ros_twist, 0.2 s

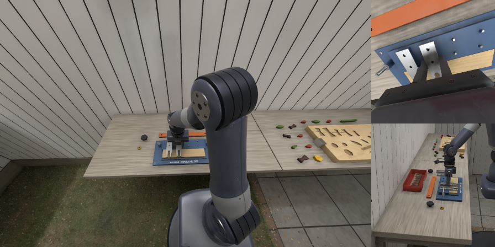R 402 176 49, 0 0 -100, 0 -100 0, 31. Base. Camera 19 151 673, 66 -3 -75, -4 -100 0

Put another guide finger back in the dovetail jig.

twist: {linear: {x: 0.002, y: -0.001, z: -0.018}, angular: {x: 0.00, y: 0.00, z: 0.00}}
gripper: {position: 0.000}
cmd_vel: {linear: {x: 0.000, y: 0.000}, angular: {z: 0.00}}
